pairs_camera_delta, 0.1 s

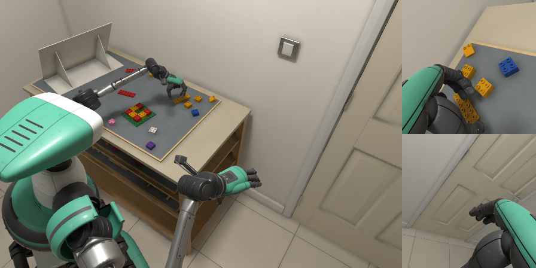R 99 159 871, 20 55 81, 78 -59 20, 96, tips 15 -12 123, 21 106 124, 4 106 125, -13 107 122, -28 104 102. L -125 -196 1530, -2 69 72, -91 29 -30, 43, tips 15 -18 125, 24 -75 125, 6 -76 125, -10 -40 66, -21 -39 60. Base. Camera 1071, 2 -69 -73

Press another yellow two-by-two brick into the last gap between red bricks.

R: position x=+0 y=+0 z=+0 rotation rx=+0.0 ry=-0.1 rz=+0.0 | L: position x=+39 y=-2 z=+7 rotation rx=+0.7 ry=-8.7 rz=-9.3 grip=-1 thumb thumb_x=+0 thumb_y=+0 thumb_z=+0 middle middle_x=+0 middle_y=+0 middle_z=+0 ring ring_x=+0 ring_y=+0 ring_z=+0 little little_x=+0 little_y=+0 little_z=+0 | base forward=+0 left=+0 turn_left=+0.0
